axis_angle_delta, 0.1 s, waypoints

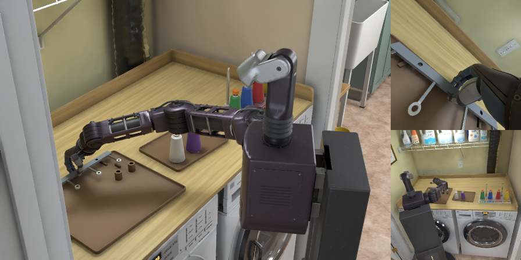R 674 -310 33, 2 -1 -100, 86 -52 2, 16, tips 12 25 105, 20 54 106, 6 54 105, -8 34 52, -18 33 47. Base. Camera 89 1042 1054, 12 -85 -52, -99 -14 0

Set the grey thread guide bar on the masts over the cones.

position: 0.0 0.0 3.0; gripper: 0.1; thumb: 0.1 1.3 -0.4; index: -0.1 -0.5 -0.2; middle: 0.0 -0.5 -0.2; ring: 0.0 0.0 -0.2; little: 0.1 0.1 -0.2
base: 0.0 0.0 0.0
